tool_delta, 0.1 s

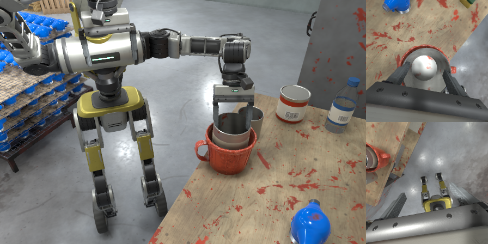R -193 329 710, 0 100 0, -95 0 -31, 110. L 145 521 656, 1 92 -40, -100 0 -1, 84. Camera 676, 0 61 79, 100 0 0

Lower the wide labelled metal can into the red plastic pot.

R500500500 L490500522500500500516
